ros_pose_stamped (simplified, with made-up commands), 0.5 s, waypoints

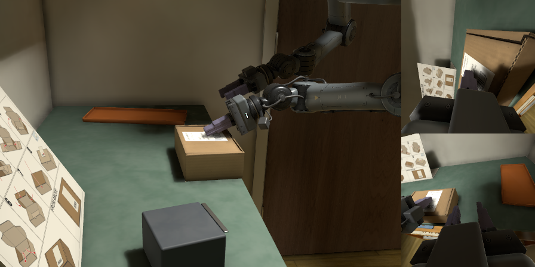R 373 -197 940, 91 12 -40, 13 -99 0, 40. L 465 -14 887, 90 -1 -43, -43 1 -90, 0. Base. Camera 691 1007 1242, -18 -93 -33, -98 19 2
right_pose: {position: {x: 0.3729, y: -0.1968, z: 0.9396}, orientation: {x: -0.836, y: -0.057, z: -0.545, w: 0.035}}
right_gripper: {position: 0.0403}
left_pose: {position: {x: 0.4655, y: -0.0142, z: 0.8866}, orientation: {x: -0.594, y: 0.603, z: -0.378, w: 0.375}}
left_gripper: {position: 0.0000}
base: {forward: 0.0000, left: 0.0000, turn_left: 0.000}

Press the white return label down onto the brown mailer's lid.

right_pose: {position: {x: 0.3724, y: -0.1967, z: 0.9398}, orientation: {x: -0.836, y: -0.057, z: -0.544, w: 0.035}}
left_pose: {position: {x: 0.4300, y: -0.0135, z: 0.8864}, orientation: {x: -0.596, y: 0.605, z: -0.375, w: 0.372}}
left_gripper: {position: 0.0003}
base: {forward: -0.0001, left: 0.0000, turn_left: 0.000}
